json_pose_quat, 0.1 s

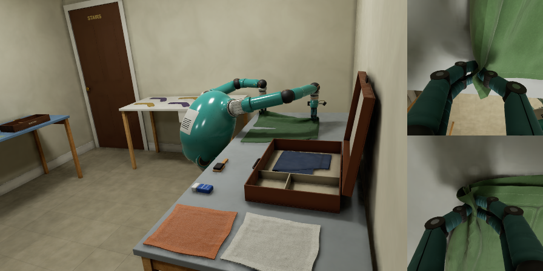R 629 -411 844, 2 2 -100, -78 -63 -3, 1, tips 0 -11 146, 12 7 146, -12 7 147. L 462 -34 865, 2 3 -100, -78 -62 -3, 0, tips 0 10 145, 12 -3 146, -12 -3 146. Base. Camera -1041 -1939 1506, 42 85 -31, 88 -47 -10
{"right": {"position": [0.629, -0.411, 0.844], "rotation": [0.015, -0.902, 0.431, -0.006], "gripper": 0.001, "thumb": [0.000, -0.011, 0.146], "index": [0.012, 0.007, 0.146], "middle": [-0.012, 0.007, 0.147]}, "left": {"position": [0.462, -0.034, 0.865], "rotation": [0.017, -0.900, 0.436, -0.005], "gripper": 0.000, "thumb": [0.000, 0.010, 0.145], "index": [0.012, -0.003, 0.146], "middle": [-0.012, -0.003, 0.146]}, "base": [0.000, 0.000, 0.000]}

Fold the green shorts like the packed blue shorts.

{"right": {"position": [0.626, -0.413, 0.854], "rotation": [0.026, -0.902, 0.430, -0.009], "gripper": 0.000, "thumb": [0.000, 0.024, 0.123], "index": [0.012, -0.018, 0.131], "middle": [-0.012, -0.021, 0.131]}, "left": {"position": [0.456, -0.039, 0.884], "rotation": [0.026, -0.899, 0.436, -0.011], "thumb": [0.000, -0.021, 0.124], "index": [0.012, 0.021, 0.131], "middle": [-0.012, 0.022, 0.131]}}
